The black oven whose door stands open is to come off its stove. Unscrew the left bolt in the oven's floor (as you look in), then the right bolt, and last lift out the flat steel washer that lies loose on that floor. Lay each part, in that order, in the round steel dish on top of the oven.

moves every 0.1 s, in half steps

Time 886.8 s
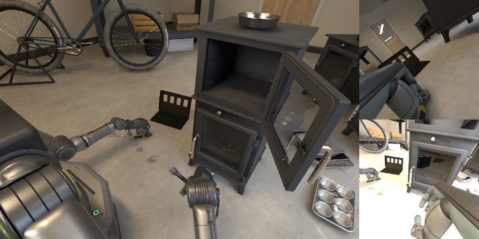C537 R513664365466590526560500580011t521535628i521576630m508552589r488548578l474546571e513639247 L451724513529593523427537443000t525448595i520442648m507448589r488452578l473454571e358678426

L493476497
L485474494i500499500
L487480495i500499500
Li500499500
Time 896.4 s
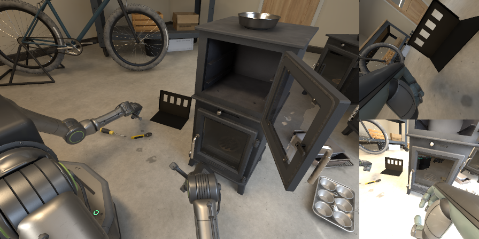C537 R513657365466590526560500580011t521535628i521576630m508552589r488548578l474546571e514633247 L427709542477591534460523411000t525448595i520443648m507448589r488452578l473454571e369659440

R500434500e504440501 L498436499e500444500
R498430499e508434501 L498430499e500442500
R498432499e506436502 L500432500e500442500
R498436499e502442501 L500436500e502442501
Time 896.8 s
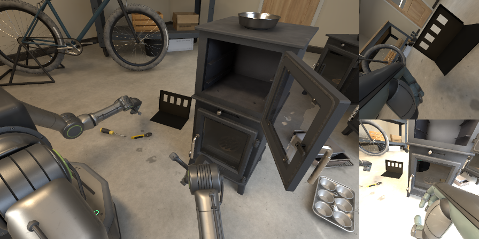C537 R513647365466590526560500580011t521535628i521576630m508552589r488548578l474546571e514622247 L427699542477591534460523411000t525448595i520443648m507448589r488452578l473454571e369650439

R500438500e501444503 L500440500e502442501
R500440500e501444503 L500440500e502442501
R500442500e499448502 L500444500e502442501
R500442500e499448502 L500442500e502442501
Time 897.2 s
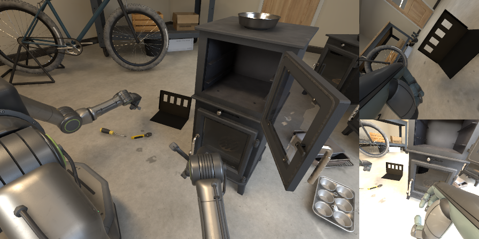C537 R513638365466591525560500580011t521535628i521576630m508552589r488548578l474546571e515613247 L427689542477591534460523411000t525448595i520443648m507448589r488452578l473454571e369641440

R498444499e497450503 L498446499e502442501
R498442499e497448501 L498442499e502442501
R498440499e499446502 L498440499e502442501
R498440499e499446502 L500440500e502442501
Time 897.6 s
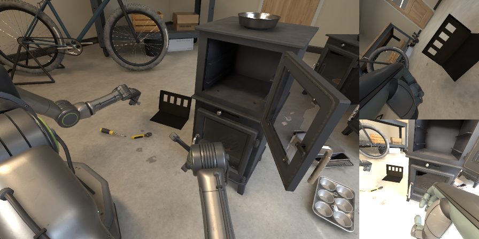C537 R513629365466590526560500580011t521535628i521576630m508552589r488548578l474546571e515604247 L427680542477591534460523411000t525448595i520443648m507448589r488452578l473454571e369632439

R500442500e499448502 L500442500e502442501
R500444500e499450504 L500444500e502442501
R500444500e497450503 L500444500e502442501
R498440499e499446502 L500440500e502442501
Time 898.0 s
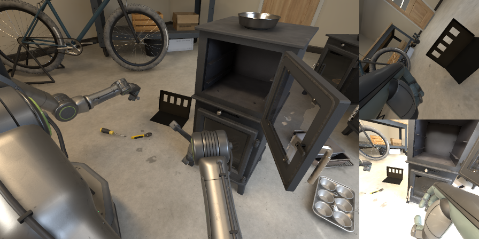C537 R513620365466590526560500580011t521535628i521576630m508552589r488548578l474546571e515595247 L427672542477591534460523411000t525448595i520443648m507448589r488452578l473454571e369623439

R498440499e499446502 L498440499e502442501
R498440499e499446502 L498442499e502442501
R498442499e499450504 L498444499e502442501
R498444499e497450503 L498444499e502442501
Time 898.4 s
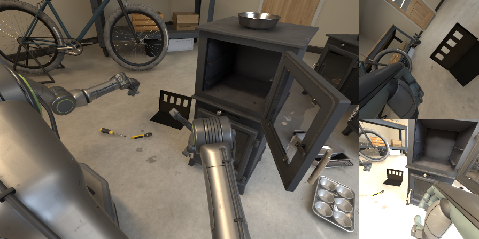C537 R513611365466591526560500580011t521535628i521576630m508552589r488548578l474546571e515586247 L427663542477591534460523411000t525448595i520443648m507448589r488452578l473454571e369615439

R498440499e499448502 L500440500e502442501
R498440499e499448502 L500442500e502442501
R498442499e499448504 L500442500e502442501
R500440500e499448504 L498442499e502442501
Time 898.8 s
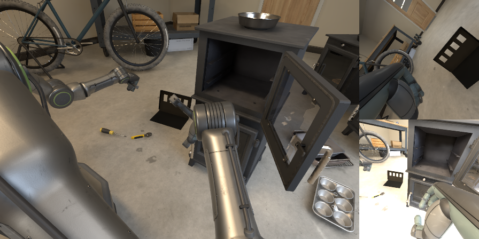C537 R513602365466591526560500580011t521535628i521576630m508552589r488548578l474546571e515577247 L427654542477591534460523411000t525448595i520443648m507448589r488452578l473454571e369606439

R500440500e499446504 L498440499e502440501
R500438500e501444503 L498438499e502440501
R498442499e499448504 L500442500e504440501
R498442499e499450504 L500442500e504442501
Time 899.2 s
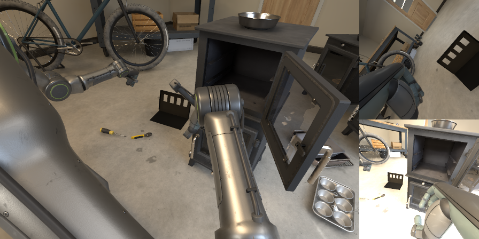C537 R513593365466591526560500580011t521535628i521576630m508552589r488548578l474546571e515568247 L427644542477591534460523411000t525448595i520443648m507448589r488452578l473454571e369596439

R498442499e499450504 L500444500e504442501
R498442499e499450504 L498444499e502442501
R498442499e499448504 L498442499e502442501
R498442499e499448504 L498442499e502442501
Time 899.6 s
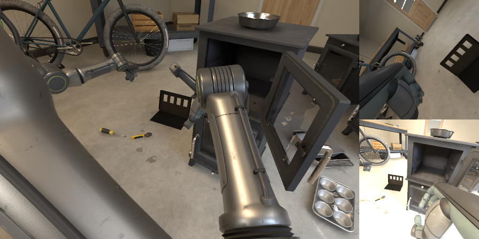C537 R513584365466591525560500580011t521535628i521576630m508552589r488548578l474546571e515559247 L427636542477591534460523411000t525448595i520443648m507448589r488452578l473454571e369588439

R498442499e499450504 L498442499e502442501
R498442499e499448504 L498442499e504442501
R498442499e499448504 L498442499e504442501
R498440499e499448502 L498442499e504442501
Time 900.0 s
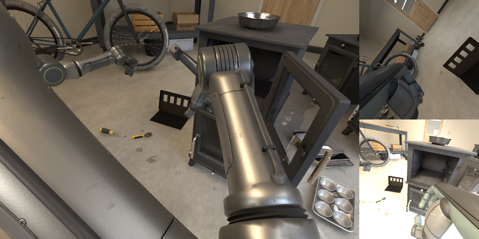C537 R513575365466591525560500580011t521535628i521576630m508552589r488548578l474546571e515550247 L427627542477591534460523411000t525448595i520443648m507448589r488452578l473454571e369579439

R498442499e499450504 L498444499e504440501
R498448499e494456504 L500448500e504440501
R498456499e490464505 L500456500e504442501
R498466499e492474505 L500464500e504454501
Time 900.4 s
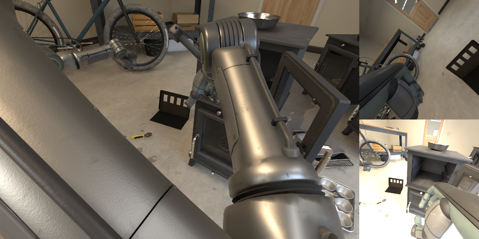C537 R513567365466591526560500580011t521535628i521576630m508552589r488548578l474546571e514542247 L428619542477591534460523411000t525448595i520443648m507448589r488452578l473454571e369570439

R498474499e494482504 L498474499e504468501
R498482499 L498484499
hold
hold
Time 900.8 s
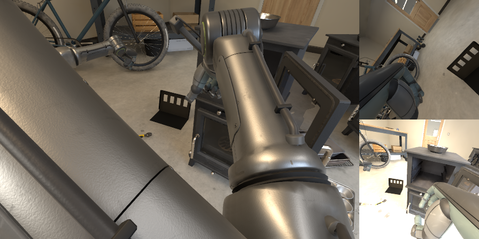C537 R513564365466591525560500580011t521535628i521576630m508552589r488548578l474546571e513539247 L428616542477591534460523411000t525448595i520443648m507448589r488452578l473454571e369566439

L498496499
hold
hold
Li500499500
Lt499500511i499488503m500500505r500500502
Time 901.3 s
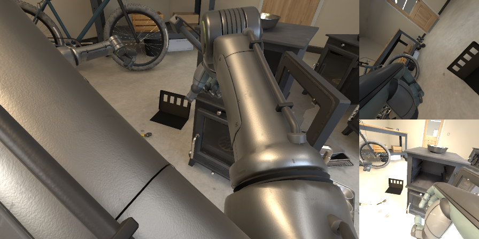C537 R513564365466590526560500580011t521535628i521576630m508552589r488548578l474546571e513539246 L428616542477591534460523411000t525448596i520443648m507448589r488452578l473454571e369566439

Lt497511537i499467506m499496526r500501519l501502508
Lt495541551i501452504m498470551r498484549l500498534
Lt494562537i504448497m498441552r497448561l495467555
Lt497547515i505465495m499434530r497431544l491430543
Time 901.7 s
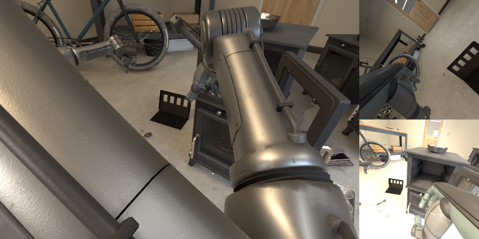C537 R513564365466590526560500580011t521535628i521576630m508552589r488548578l474546571e513539247 L428616542477591534460523411082t519496649i522387651m505405648r485421640l469438622e369566439

Lt498526499i504482496m500464509r499446516l493434517
Lt499510498m500482499r500470500l498458494
Lm500493499r500486498l501484493
hold
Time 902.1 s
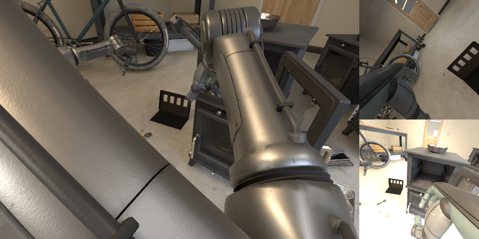C537 R513564365466590526560500580011t521535628i521576630m508552589r488548578l474546571e513539246 L428615542477591534460523411114t517513647i525376648m505376649r485376645l466379623e369566439

hold
hold
hold
hold
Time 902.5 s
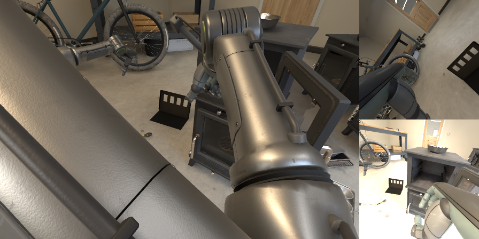C537 R513564365466590526560500580011t521535628i521576630m508552589r488548578l474546571e513539246 L428616542477591534460523411114t517513647i525376648m505375649r485375645l467378623e369566439

hold
hold
hold
hold
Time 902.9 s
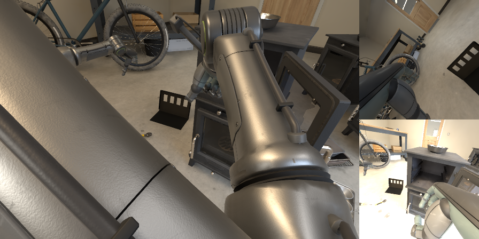C537 R513564365466590526560500580011t521535628i521576630m508552589r488548578l474546571e513539246 L428616542477591534460523411114t517513647i525376648m505375649r485375645l467378623e369566439

done
